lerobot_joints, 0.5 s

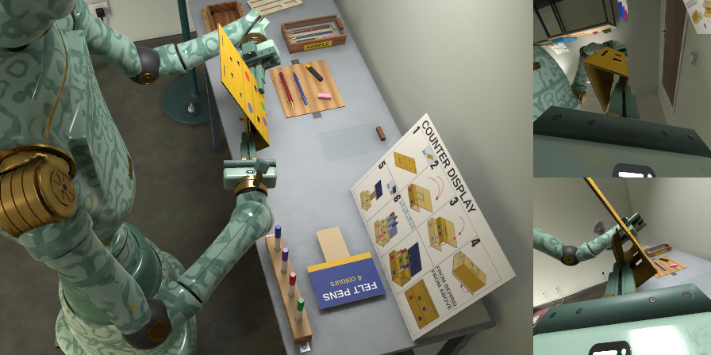R joints 23 27 -42 98 133 -49 112, 412 16 260, 12 99 2, 99 -12 -6, 2. L joints 29 10 6 76 148 -132 -52, 458 134 289, -12 -99 0, 91 -11 39, 3. Torso joints 438. Base. Camera 300 -778 1268, 11 56 -82, 98 -19 0
{"right_j1.pos": 23.0, "right_j2.pos": 27.5, "right_j3.pos": -42.1, "right_j4.pos": 98.3, "right_j5.pos": 132.6, "right_j6.pos": -49.0, "right_j7.pos": 112.2, "right_grip.pos": 2, "left_j1.pos": 28.6, "left_j2.pos": 9.6, "left_j3.pos": 5.8, "left_j4.pos": 76.4, "left_j5.pos": 147.8, "left_j6.pos": -131.7, "left_j7.pos": -51.6, "left_grip.pos": 2, "t1.pos": 437.8, "forward.pos": 0.0, "left.pos": 0.0, "turn_left.pos": 0.0}

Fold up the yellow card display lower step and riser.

{"right_j1.pos": 10.7, "right_j2.pos": 24.9, "right_j3.pos": -36.8, "right_j4.pos": 102.8, "right_j5.pos": 125.0, "right_j6.pos": -51.1, "right_j7.pos": 85.0, "right_grip.pos": 0, "left_j1.pos": 24.5, "left_j2.pos": 12.5, "left_j3.pos": 1.9, "left_j4.pos": 74.7, "left_j5.pos": 147.9, "left_j6.pos": -127.2, "left_j7.pos": -36.8, "left_grip.pos": 0, "t1.pos": 437.9, "forward.pos": 0.1, "left.pos": 0.2, "turn_left.pos": 0.0}
